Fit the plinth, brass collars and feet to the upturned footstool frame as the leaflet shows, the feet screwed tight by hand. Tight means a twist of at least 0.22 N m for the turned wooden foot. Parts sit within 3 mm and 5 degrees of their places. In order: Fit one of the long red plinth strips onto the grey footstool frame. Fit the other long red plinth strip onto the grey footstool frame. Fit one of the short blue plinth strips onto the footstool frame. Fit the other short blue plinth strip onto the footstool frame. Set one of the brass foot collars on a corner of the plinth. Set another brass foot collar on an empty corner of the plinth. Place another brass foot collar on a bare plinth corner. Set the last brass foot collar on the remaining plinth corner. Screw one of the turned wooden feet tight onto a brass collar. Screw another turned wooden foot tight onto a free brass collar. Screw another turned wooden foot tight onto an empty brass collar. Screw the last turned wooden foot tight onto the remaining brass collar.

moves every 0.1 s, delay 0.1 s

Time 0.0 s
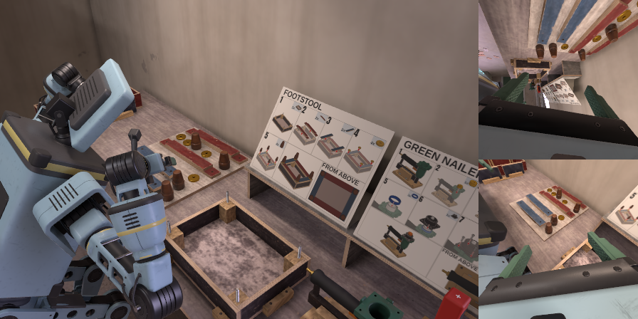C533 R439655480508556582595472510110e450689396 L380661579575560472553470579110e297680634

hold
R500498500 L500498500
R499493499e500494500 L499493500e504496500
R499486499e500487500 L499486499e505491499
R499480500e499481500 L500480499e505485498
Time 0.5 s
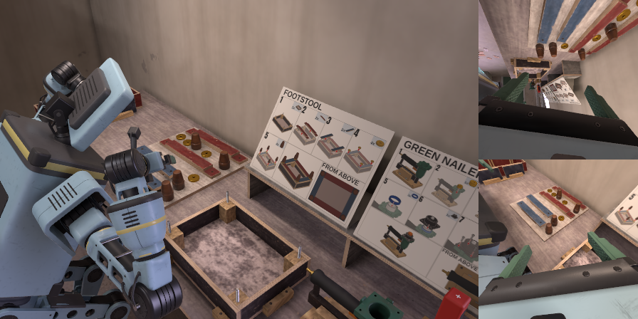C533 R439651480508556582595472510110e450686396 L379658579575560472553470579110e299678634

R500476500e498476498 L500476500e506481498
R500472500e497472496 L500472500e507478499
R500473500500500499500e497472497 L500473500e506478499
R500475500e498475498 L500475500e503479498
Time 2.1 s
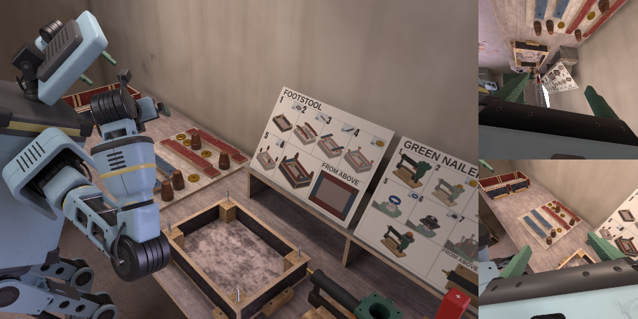C533 R439617480508556582595472510110e447650394 L380623579575560472553470579110e301648630

hold
hold
hold
B500500498
B500499491
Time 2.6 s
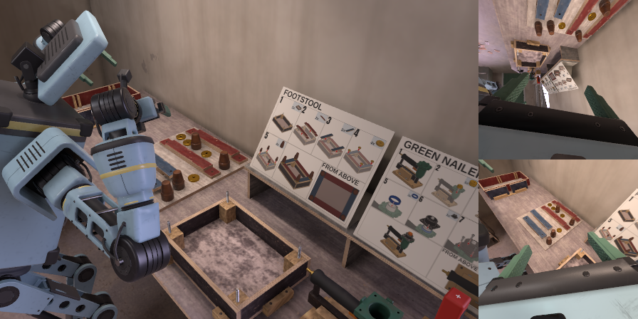C533 R439616480508556582595472510110e447650394 L380623579575560472553470579110e302647630

B501499479
B501498467
B502497456
B502497447
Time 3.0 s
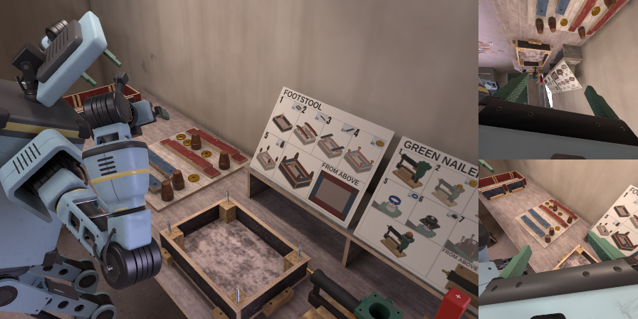C533 R439616472514556581596472503110e439650383 L387623575573560466559470575110e316647632

B502497439
B502496432
B503495427
B503495423
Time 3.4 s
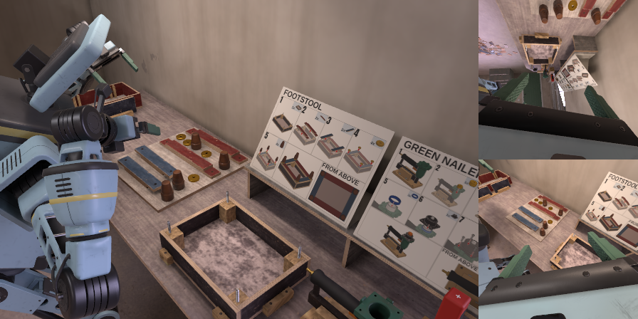C533 R435616452529556577595472485110e418650364 L404623563565560453572470563110e346647632

B503495421
B503496421
B503496424
B502496428
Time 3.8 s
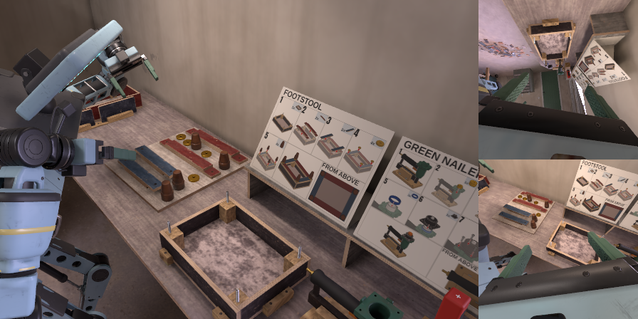C533 R426616428547556568588472463110e389650347 L422623543552560439585470544110e382647624

B502496434
B502496440
B502497449
B502497458
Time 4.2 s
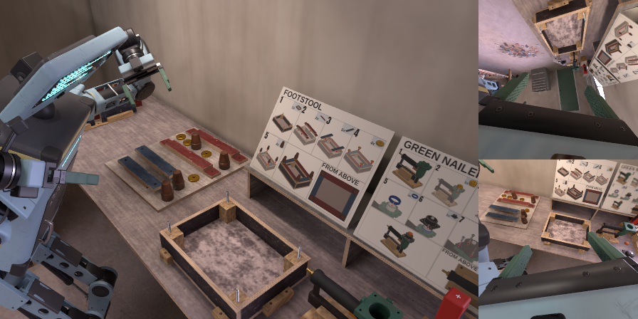C533 R415616410559556558580472446110e364650338 L433623525540560430592470527110e407647613

B501498469
B501499481
B500500492
hold
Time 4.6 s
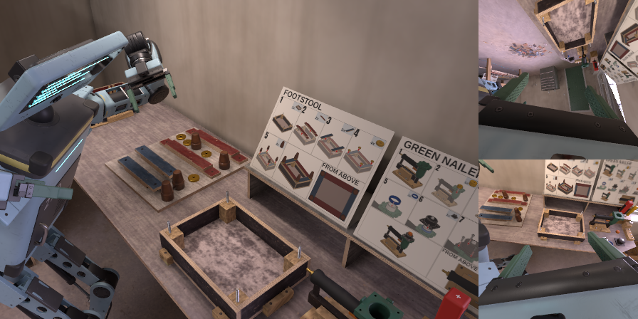C533 R409616404564556553575472440110e354650336 L436623516534560427594470519110e416647607

hold
hold
hold
hold
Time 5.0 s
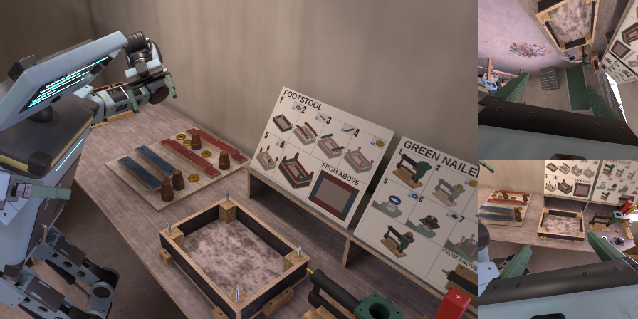C533 R409616404563556553575472440110e354650337 L436623516534560427594470519110e416647608

L501500500
L504499500499499498500
L508497499498499497500e498499501
L511495498498498495500e497498503
L516493498497497493500e497497502
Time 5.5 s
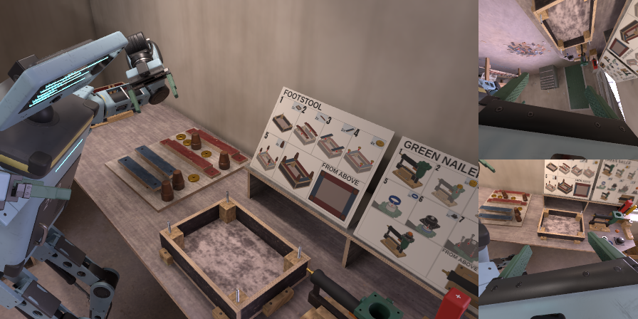C533 R409616404563556553575472440110e354650337 L438622516536557427592468521110e415647608

L520492499497497491500e495498504
L524491500497496489500e494498505
L527489501497496487500e493498506
L530488503497495485500e492499507
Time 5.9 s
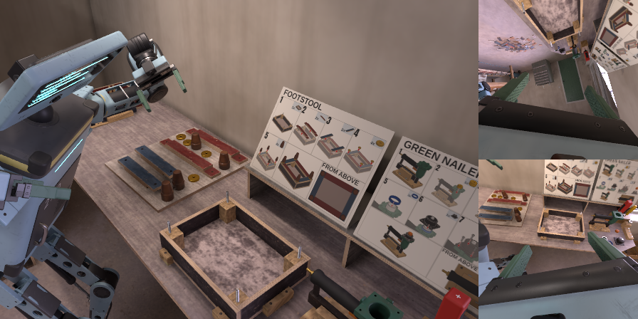C533 R409616404564556553575472440110e355650337 L448618515548548427586456527110e413646610

L532485505497495482500e491498507
L533484508498494480500e490497507
L533483510500494478500e489497508
L533483513502494475500e488498508
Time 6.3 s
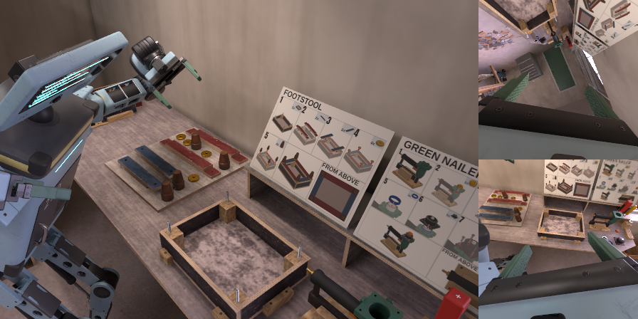C533 R409616404563556553575472440110e354650337 L462612517564530429569436535110e409645613

L532483515504494473500e487499509
L529483517506494472500e486497509
L525483518509494470500e485496509
L521484520512494470500e484497510
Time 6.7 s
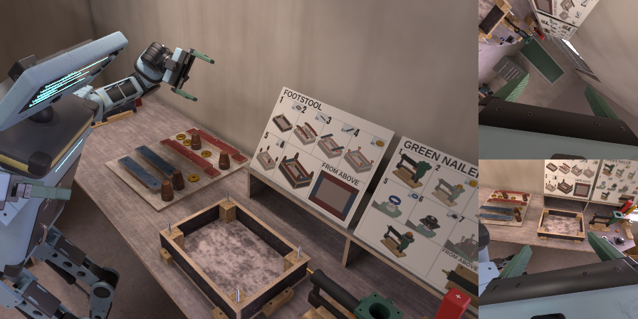C533 R409616404563556553575472440110e355650337 L475604524577505436534413534110e404644617

L517485522513494470500e483495509
L512486523515495470500e481497510
L506490523518495470500e479497510
L502497520520496471500e479496509
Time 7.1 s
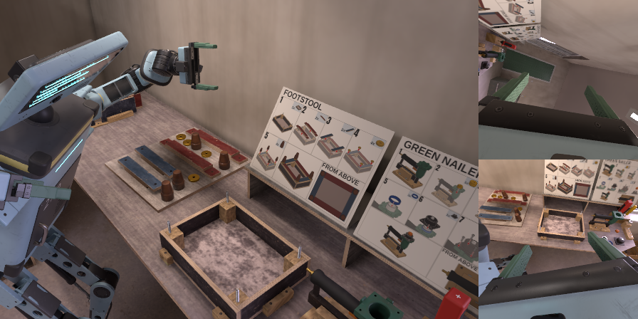C533 R409616404564556553575472440110e354650337 L482598533579481441489402516110e396642621

L498503517523497473500e478497509
L496507519524497475500e477496509
L495513521525498477500
L493519521526499480500
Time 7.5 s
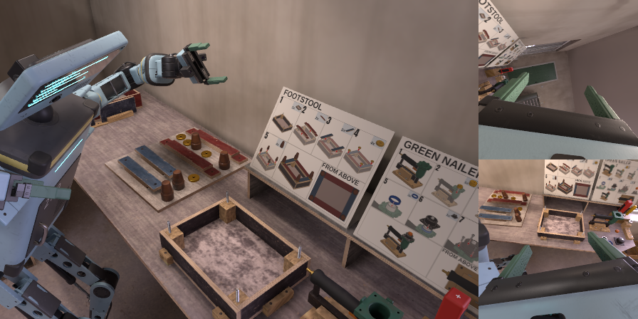C533 R409616404563556553575472440110e355650337 L481599540572471437454412487110e388641624

L492527521528499483500
L490534522529500486500
L490543524530501490500
L489549526530501493500
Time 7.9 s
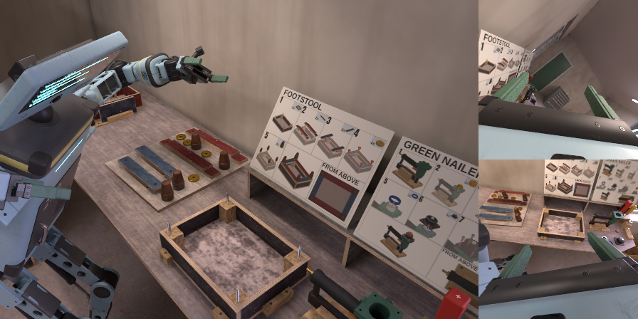C533 R409616404563556553575472440110e354650337 L477613550565482427432444453110e374640627

L488554528530501496500
Re500501500 L487557531529502499500e476503502
L485559534528502501500e477505502
L483559537527502503500e478505501
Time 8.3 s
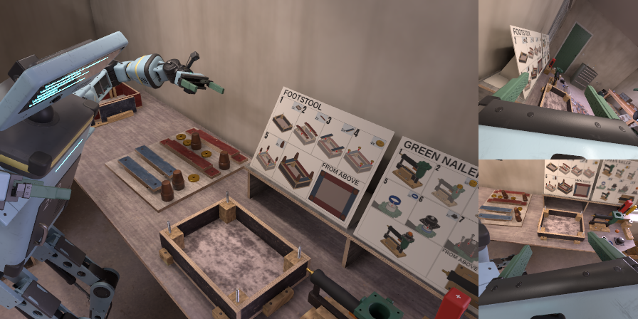C533 R409616404563556553575472440110e355650337 L472636563563511423428473436110e363641629

L481559538525502506500e479503500
L479557539523502508500e481505500
L477553539522502509500e482504499
L475550538520502509500e483502498
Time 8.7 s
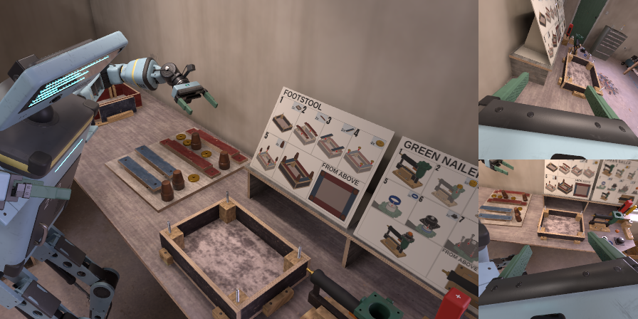C533 R409616404564556553575472440110e355650337 L464661580559542431427492432110e354643628

L474546535517502510500e484504499
L474540533515501510500e486505498
L476534530514501509500e486502498
L476532527512501509500e488502498
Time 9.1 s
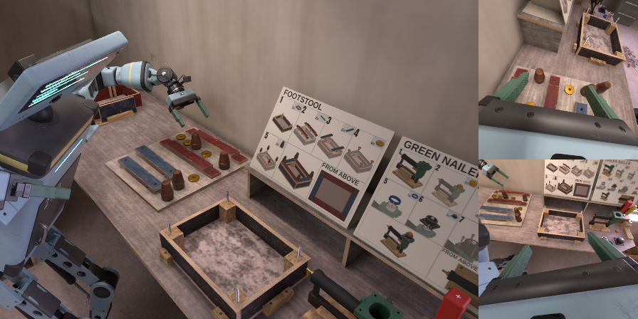C533 R409616404564556553575472440110e355650337 L453680595551565444426499433110e348644628

L479525523509501508500e491504499
L482521519507501507500e494504499
L486516514506500506500e495502499
L489512510505500504500
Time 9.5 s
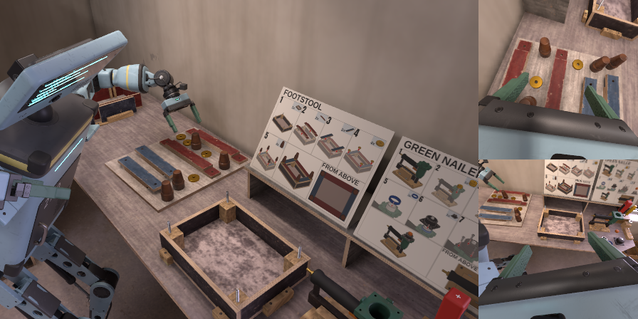C533 R409616404564556553575472440110e355650337 L445690605542577452425500434110e344646627

L494506505503500502500
L498502502
L500500500
hold
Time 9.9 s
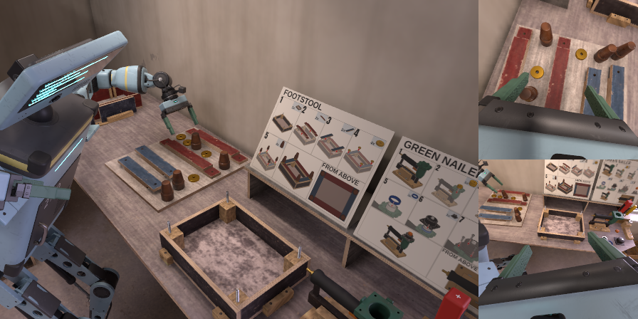C533 R409616404563556553575472440110e355650337 L442693607540580455425500433110e344646627

hold
L499510499500500500460
L498520499500500500460
L498525499499500500460
L498526499499500500473
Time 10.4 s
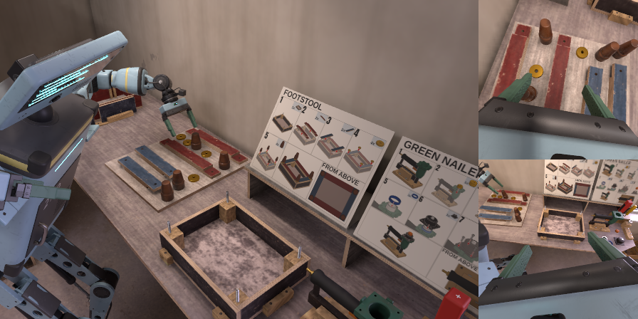C533 R409616404563556553575472440110e355650337 L442698606540580455425500433085e344645627

L498526499e502505501
L497526500
L497527500
L498527500500500501500
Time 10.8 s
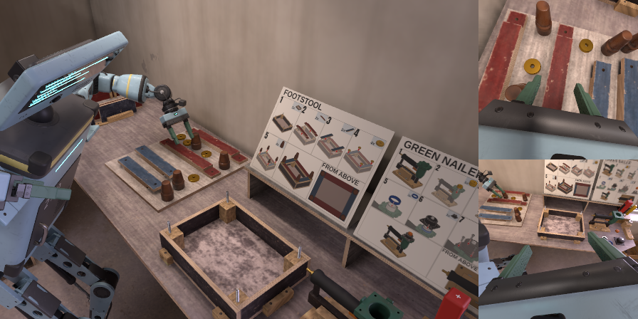C533 R409616404563556553575472440110e355650337 L441709606540579454425499433065e345647627

L499526500
L500525500
L499523500
L499519500
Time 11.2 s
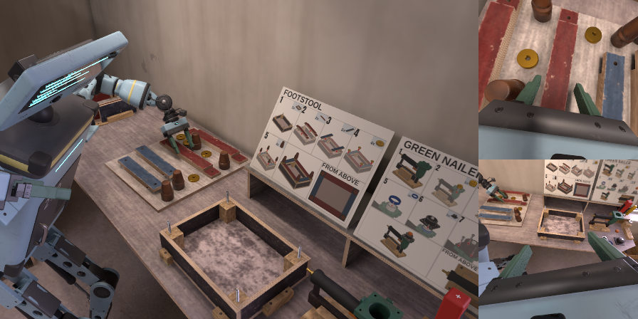C533 R409616404563556553575472440110e355650337 L441721606539580454425499433065e349647628

L500511500
hold
hold
L500500500500500500476
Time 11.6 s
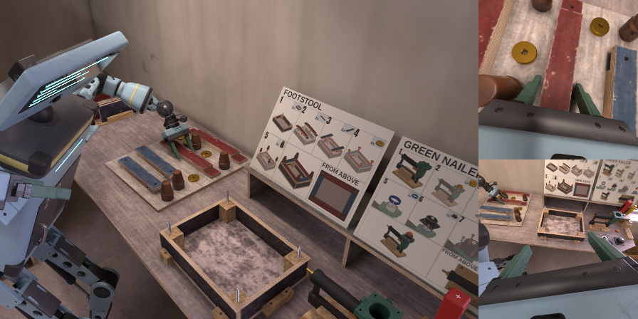C533 R409616404563556553575472440110e355650337 L441725606540580454426499433065e350647628

L500500500
hold
hold
hold
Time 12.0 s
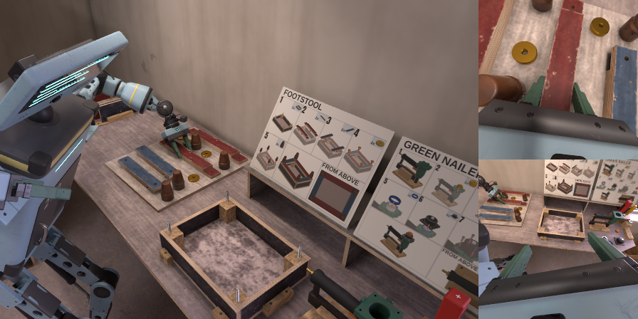C533 R409616404563556553575472440110e355650337 L441725606540580454426499433050e350647628

hold
L501489497
L503478493e494500499
L505468490e491501499
L506461488
L506458487
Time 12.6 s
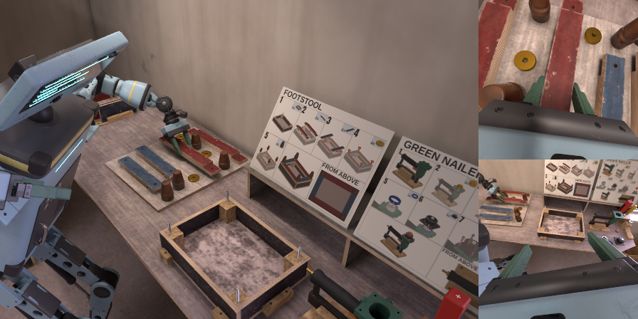C533 R409616404563556553575472440110e355650337 L442715603539580455425499433050e347646627

L506458486
L508460483499500499500
L510463477e505500501
L512470468e512501502
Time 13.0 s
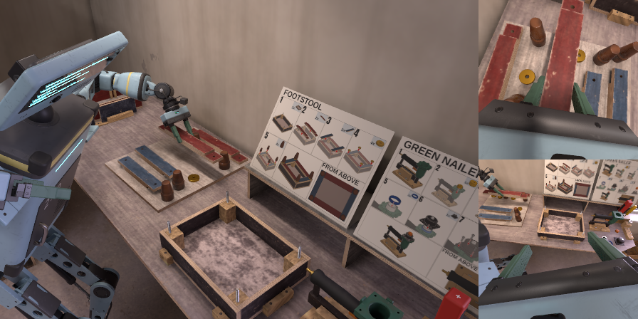C533 R409616404563556553575472440110e355650337 L445697596540580455426499433050e347645628

L514478460499501500500
L516487454
L517495451499501499500
L517498449
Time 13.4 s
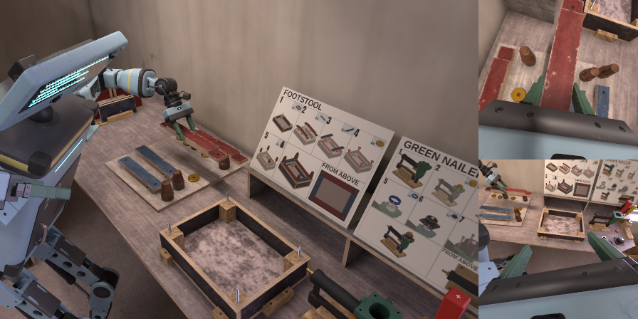C533 R409616404563556553575472440110e355650337 L450689578539580454425499434050e358643629

L516499449
L517499449
L517499449499501500500
L518498449
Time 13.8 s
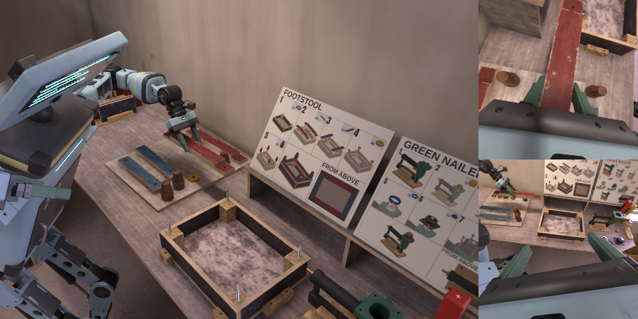C533 R409616404563556553575472440110e355650337 L457690557539580454425499434050e377642627

L518499450e551495487
L519499451e550496483
L520498452500501499500e549496480
L520500451e550497474
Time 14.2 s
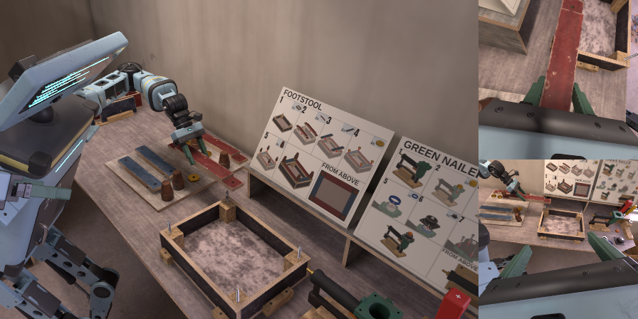C533 R409616404564556553575472440110e355650337 L465689535539580454424499434050e399641619

L522499452499501499500e548496470
L523498453
L524499453
L524499453500501500500
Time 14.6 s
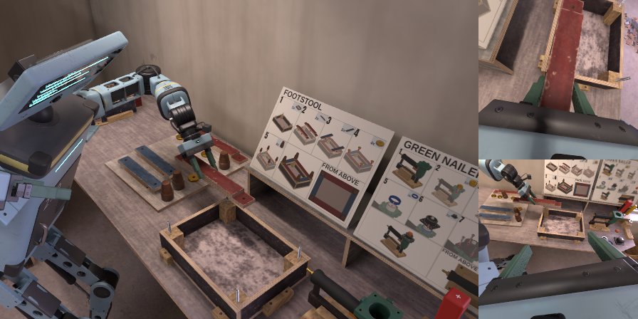C533 R409616404563556553575472440110e355650337 L474689515538580453424499435050e419640605

L525500454
L526499455e532498459
L527499456e529497457
L527499456499501499500e526499456
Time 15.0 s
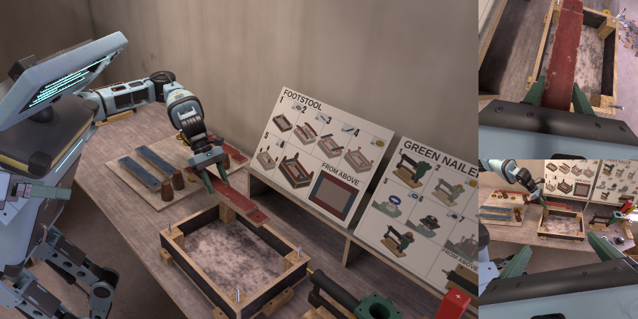C533 R409616404564556553575472440110e355650337 L485689494538580453423499436050e433639587

L526500456e522502457
L524500460e518503458
L521504465e514504461
L515509475
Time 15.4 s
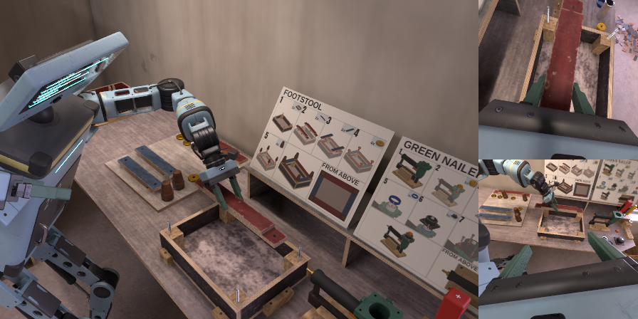C533 R409616404564556553575472440110e355650337 L496690476537580452423498437050e441640568

L509513485
L504508495
L501503499
hold
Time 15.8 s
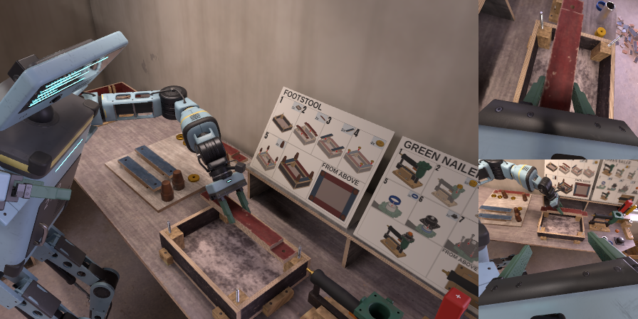C533 R409616404563556553575472440110e355650337 L499694470538579452423499437050e442643563

hold
L508500508
L516500515500500500500
L522501521501500501500
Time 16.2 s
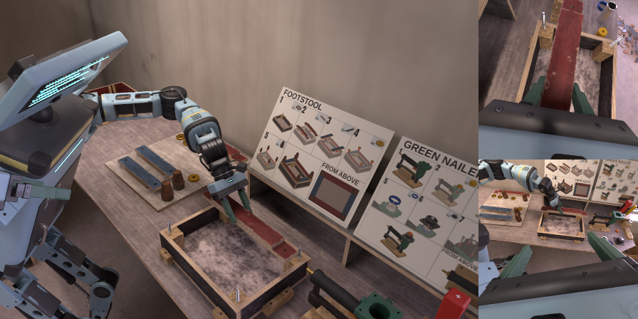C533 R409616404563556553575472440110e355650337 L502694472537580452423499437050e442643564

L524502522
L522502519
L517502515
L509504509
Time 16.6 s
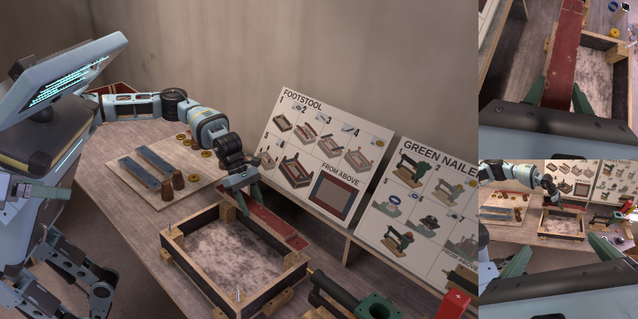C533 R409616404563556553575472440110e355650337 L511695480536580453422498437050e442645565

L504507504
L501508501
L500508500
L499506500
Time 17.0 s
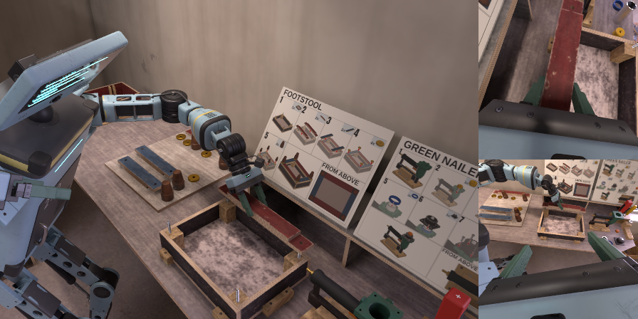C533 R409616404564556553575472440110e355650337 L513698481537580453423499437050e442647564

hold
L499506500501500500500
hold
hold
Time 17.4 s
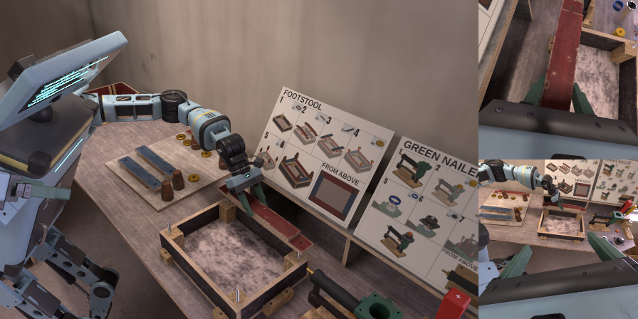C533 R409616404564556553575472440110e355650337 L513698481538580453423500437050e442647565

L499498500500500501500
L498491499
L493488494
L486490487
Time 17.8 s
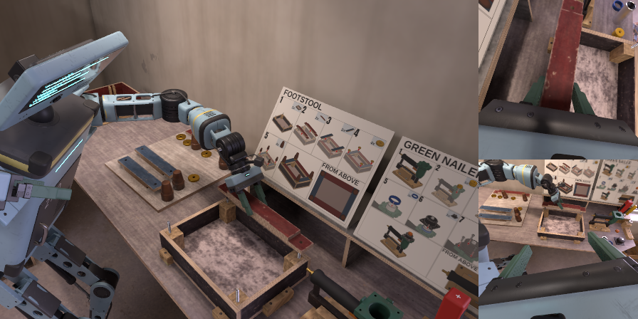C533 R409616404563556553575472440110e355650337 L511695480537580453423499437050e442645565

L480495483
L478498481
L480500483
L485500487
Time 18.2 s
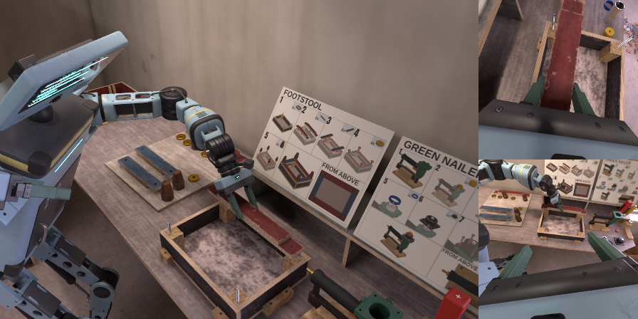C533 R409616404563556553575472440110e355650337 L503694473537580454423499437050e442643564

L492500493
L497500498
hold
hold
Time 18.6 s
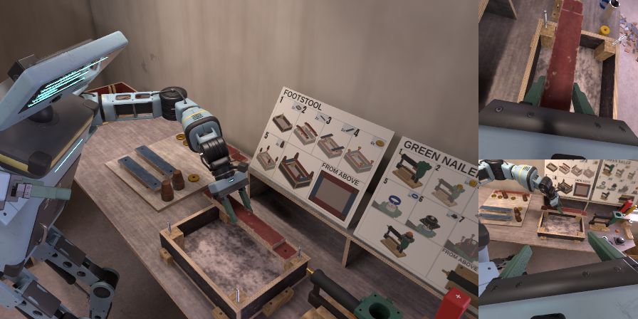C533 R409616404563556553575472440110e355650337 L500695471537581454423499437050e442643563

L507499507e500498502
L514500513e499499504
L520500519e499502505
L521501520e499504504
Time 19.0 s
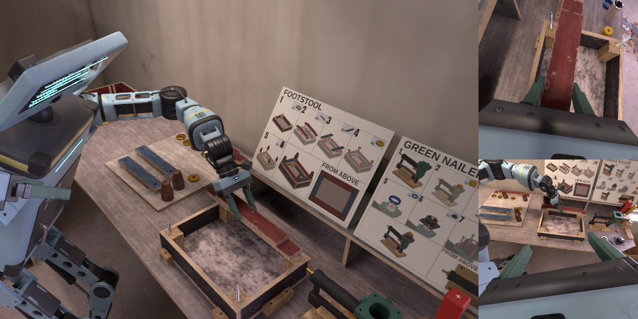C533 R409616404563556553575472440110e355650337 L506695476537580453422499437050e442643565

L518502518
L513501512499499499500
L507505507
L503507503
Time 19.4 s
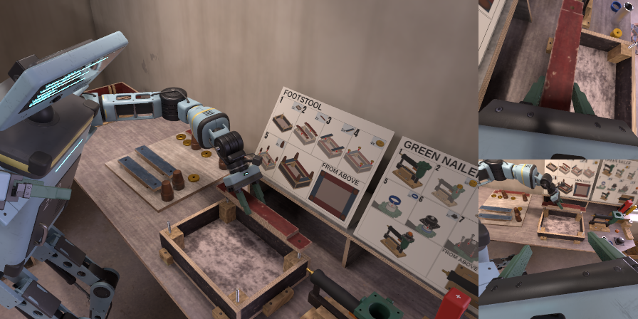C533 R409616404563556553575472440110e355650337 L512696482537580453423499436050e441645566

L501508501
L500507500
hold
L499501500
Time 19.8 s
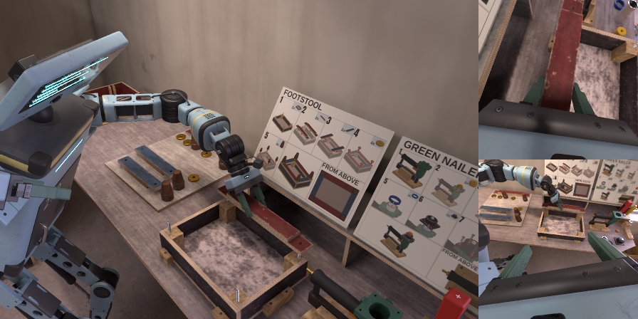C533 R409616404563556553575472440110e355650337 L512699482538580453423499436050e441647565

hold
hold
L500506500
L500513500
L500517500
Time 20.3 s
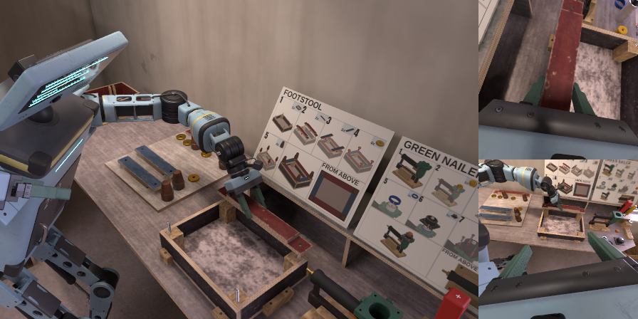C533 R409616404563556553575472440110e355650337 L512702482537580453423499436050e441649565

L500516500
L500516500
L500513500
L500507500
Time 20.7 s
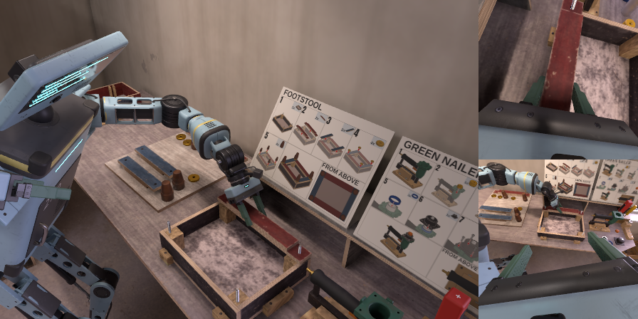C533 R409616404563556553575472440110e355650337 L512709482538580453423499436050e441652564

L499503500
hold
hold
L500500500500500500516
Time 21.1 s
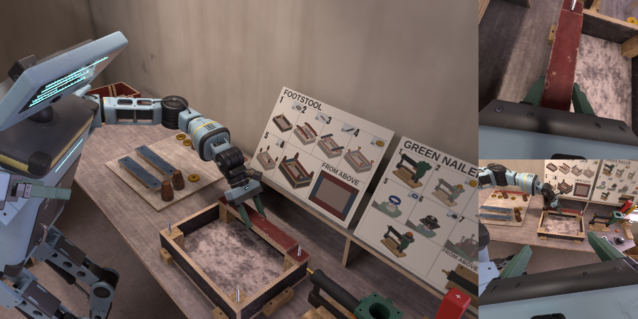C533 R409616404563556553575472440110e355650337 L512710482538580453423499436050e441652564

hold
hold
hold
L500499501
L500490502
